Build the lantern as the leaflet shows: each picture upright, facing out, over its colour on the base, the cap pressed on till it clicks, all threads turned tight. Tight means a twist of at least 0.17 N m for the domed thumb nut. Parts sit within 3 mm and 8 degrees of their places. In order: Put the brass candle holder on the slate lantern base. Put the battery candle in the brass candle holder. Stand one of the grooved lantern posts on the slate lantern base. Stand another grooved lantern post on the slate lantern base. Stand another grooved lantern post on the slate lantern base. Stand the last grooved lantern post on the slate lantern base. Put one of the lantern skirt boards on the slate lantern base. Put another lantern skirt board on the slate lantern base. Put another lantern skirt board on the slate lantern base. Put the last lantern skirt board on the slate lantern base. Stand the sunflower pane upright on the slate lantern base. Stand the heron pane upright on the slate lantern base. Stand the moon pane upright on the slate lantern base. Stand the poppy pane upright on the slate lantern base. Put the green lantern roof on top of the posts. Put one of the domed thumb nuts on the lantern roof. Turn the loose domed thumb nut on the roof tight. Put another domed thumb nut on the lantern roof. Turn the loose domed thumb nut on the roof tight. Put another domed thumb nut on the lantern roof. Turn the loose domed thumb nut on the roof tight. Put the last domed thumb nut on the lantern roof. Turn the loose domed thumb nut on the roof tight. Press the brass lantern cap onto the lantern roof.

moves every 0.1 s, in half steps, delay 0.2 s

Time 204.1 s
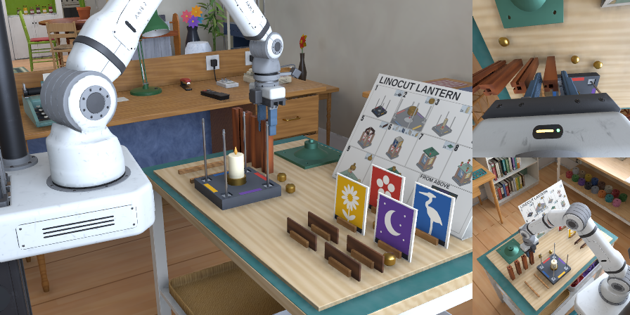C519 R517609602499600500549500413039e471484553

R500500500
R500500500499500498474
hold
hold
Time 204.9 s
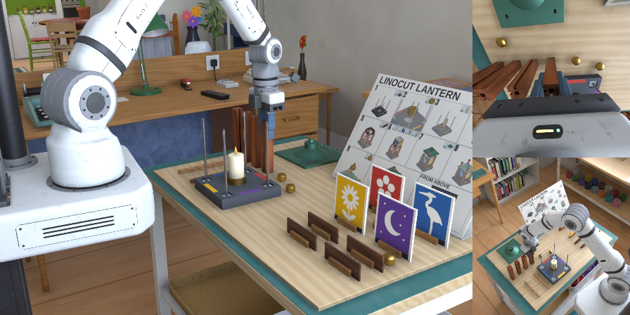C519 R517611602500600500549500413023e472486555

hold
R499476498
R499450498
R500416492
R499394482
R499384457500502500500
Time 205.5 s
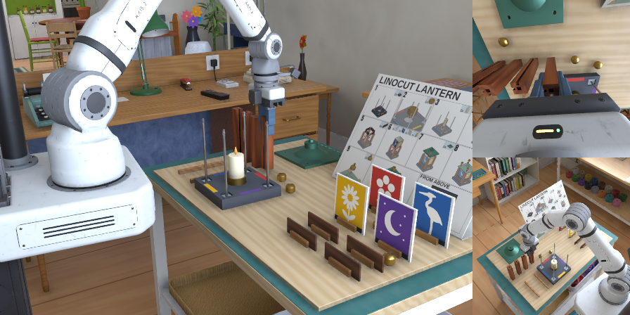C519 R517607602500600500549500413023e470483553

R496386433
R496392416
R496398410
R495402406498502501500
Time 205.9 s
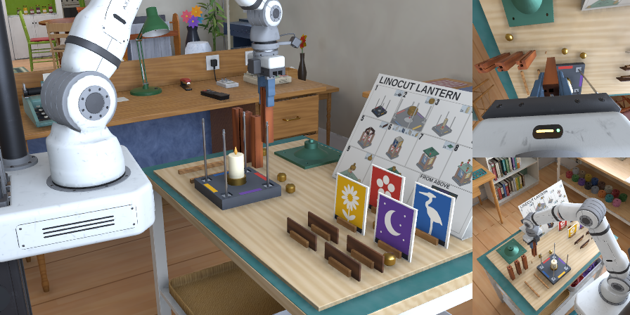C519 R517584594501600500548500413023e461472540

R495404406
R495422406
R495450414500502500500
R497492443
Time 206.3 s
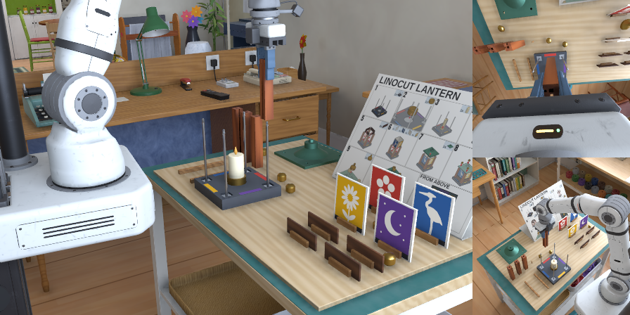C519 R516561572501600500548500412023e447461521

R499524473
R501528496
hold
hold
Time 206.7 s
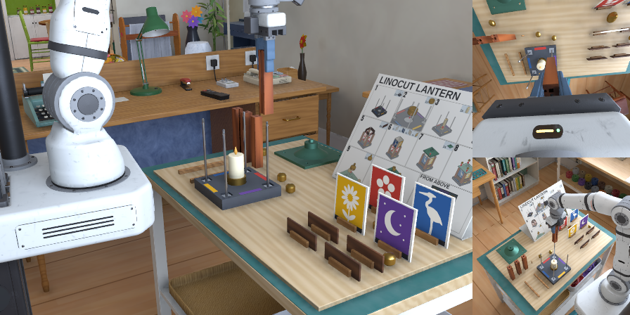C519 R515561562500600500547500412023e445460517

hold
R500508500
R500516500499500502500
R500520500
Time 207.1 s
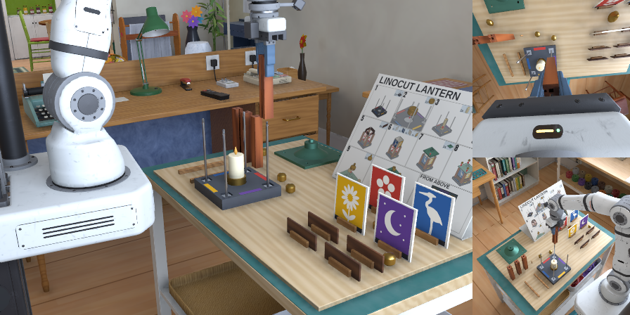C519 R515561562501600500547500412023e445460518

R500520500
R500518500
R499516498
hold
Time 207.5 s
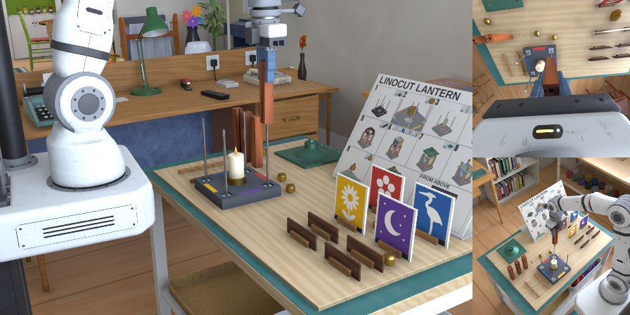C519 R515565562500600500547500412023e447461519

hold
R500502500
R501500502
hold
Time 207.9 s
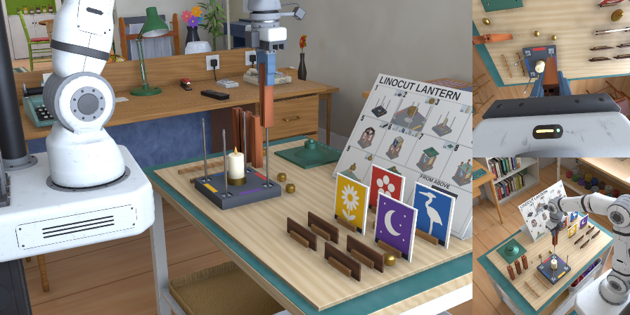C519 R515566562500600500547500412023e447461519

hold
R498500501
hold
R498500499
hold
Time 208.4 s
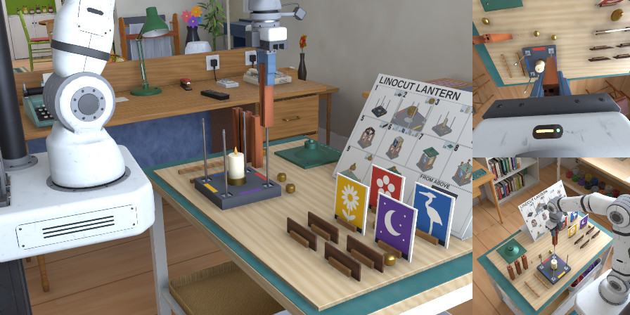C519 R515566562500600499547500412023e447461519

R498502499
R499502498
hold
R501502498
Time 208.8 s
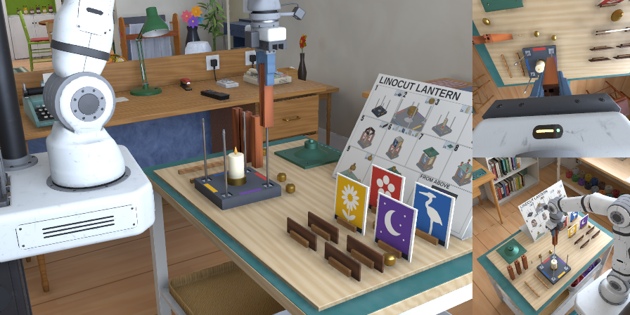C519 R515566562500600500547500412023e447461519

hold
R502504499
hold
hold
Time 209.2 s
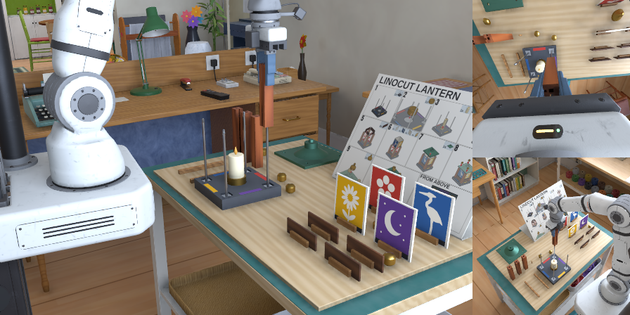C519 R515566562500600500547500412023e447461519

R500506500
hold
hold
R499496498
R499482498
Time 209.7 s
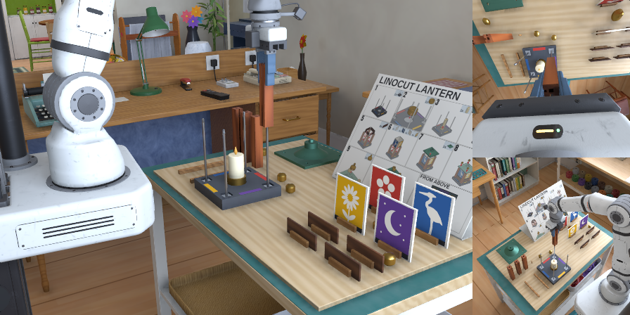C519 R515566562500600500547500412023e447461519

R498472499
R498470501
R500482500
hold
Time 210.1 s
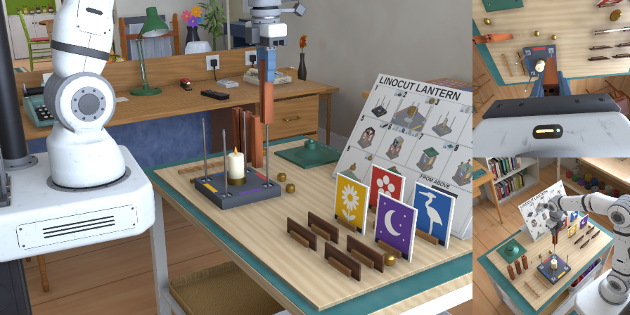C519 R515563562500600500547500412023e446461518

hold
hold
R500508500
R501516502501498498500
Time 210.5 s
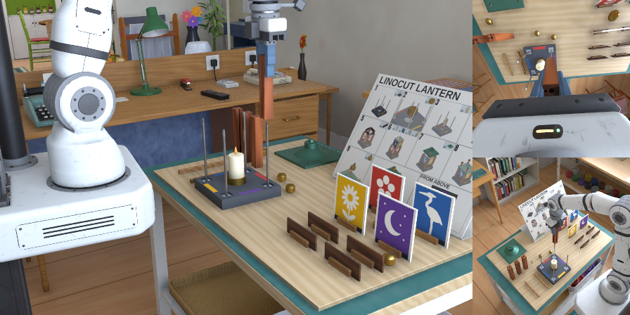C519 R515561562499600500547500412023e445460518

R501520502
R500518500
R500518500
R500516500
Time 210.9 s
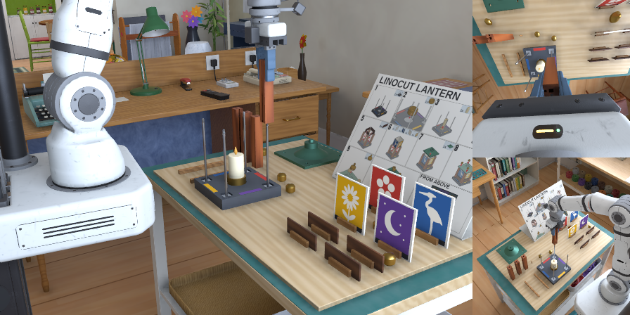C519 R515564562501600500548500412023e446461518

R500510500
hold
hold
hold
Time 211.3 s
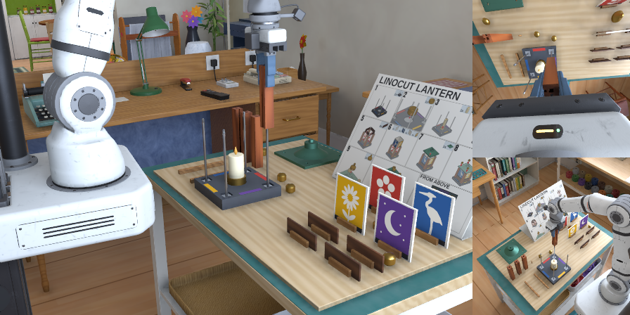C519 R515567562501600500548500412023e447461519

R498516501
R498538501
R500564500
R500582500
R500592500
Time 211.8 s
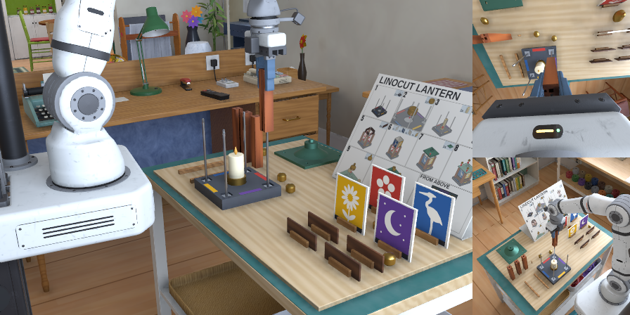C519 R515572562501600500548500412023e450462521

R500596500
R500592500
R500586500
R500566500
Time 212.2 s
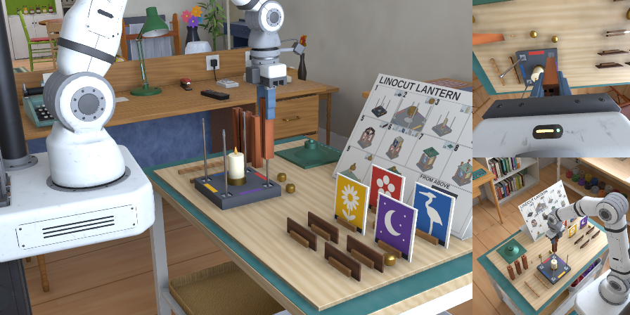C519 R515589562500600500548500412023e458466526

R500544500
R500526500
R499516498
R500508500
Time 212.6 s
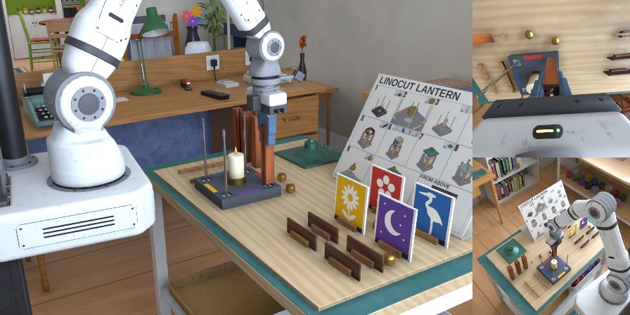C519 R515603562500600500548500412023e467471531

R500502500
hold
hold
R500500500500500500511
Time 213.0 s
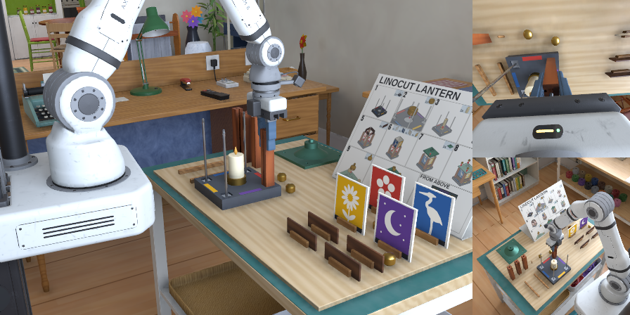C519 R515606562501600500548500412023e468472532

hold
hold
hold
hold
hold
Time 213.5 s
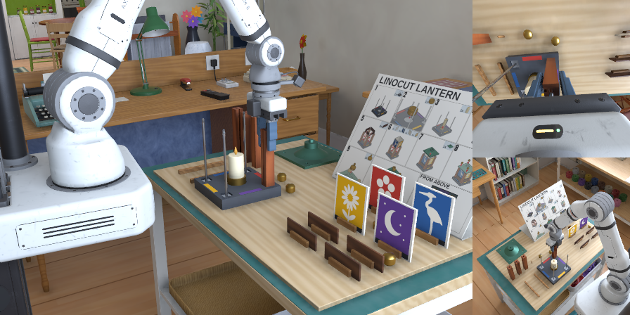C519 R515606562501600500548500412034e468472532

hold
hold
R500496500
R498478501
R498452501
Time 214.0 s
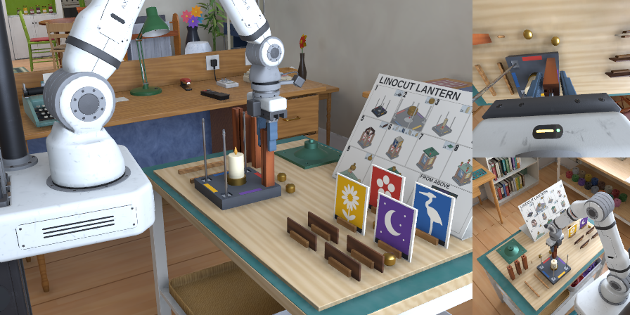C519 R515606562501600500548500412034e468472532

R498418501
R500396506500494500504
R496402532500472500500
R494428560498446501500
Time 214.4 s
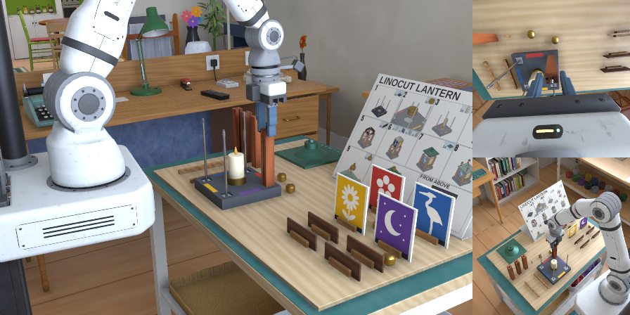C519 R515590563501600500549500413034e459466527

R493466581498432501500
R492494585499426502500
R492508585501424502500
R492510585500424500500
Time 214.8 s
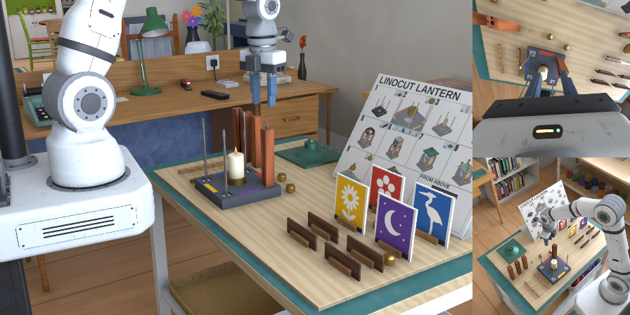C519 R514581575501600500577499437038e455465528

R490510586500426500500
R490510584500426500500
R492510585502426499500
R492514583502426499500
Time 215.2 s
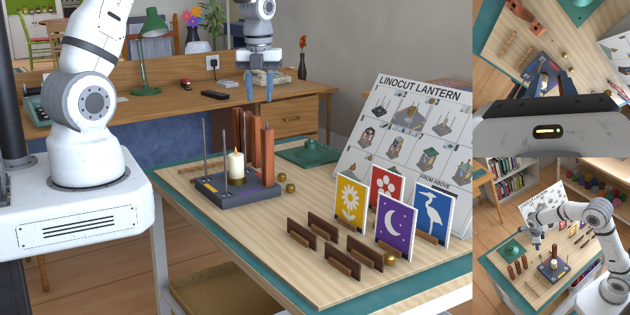C519 R512583593500600499599500486038e458470538

R493528579500430500500
R494544570500438500500
R496552547500460500500
R498546521502480499500
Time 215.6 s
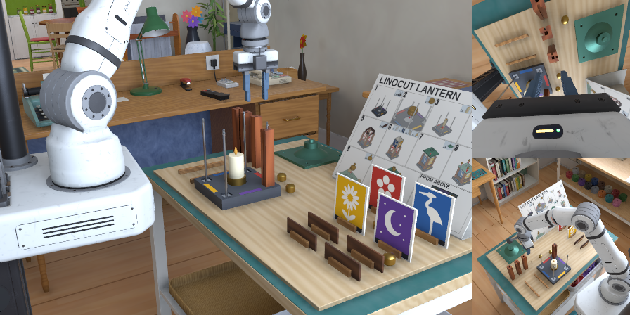C519 R511588610500600499593500536038e461476549

R499528504
hold
hold
hold
